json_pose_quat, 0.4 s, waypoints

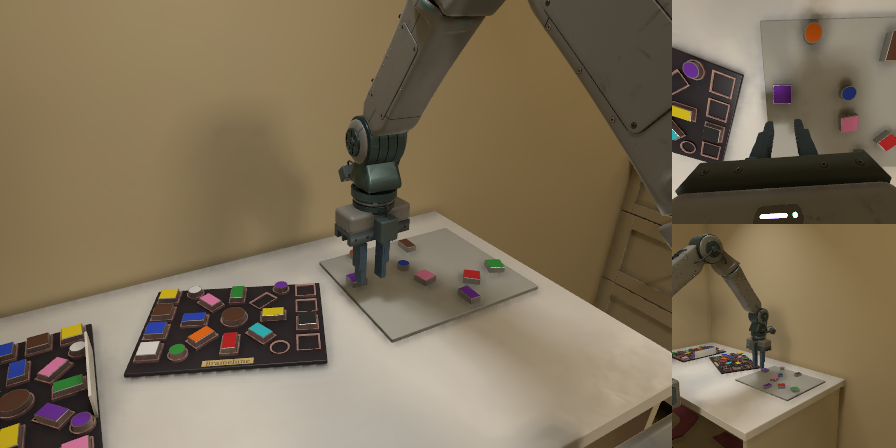R 594 -26 52, 0 1 -100, 7 -100 -1, 29. Base. Camera 31 319 469, 80 -40 -45, -45 -89 -1
{"arm": {"position": [0.594, -0.026, 0.052], "rotation": [0.007, -0.999, -0.037, 0.000], "gripper": 0.029}, "base": [0.000, 0.000, 0.000]}

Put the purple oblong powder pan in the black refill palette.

{"arm": {"position": [0.517, -0.154, 0.043], "rotation": [0.007, -1.000, 0.000, 0.000]}}
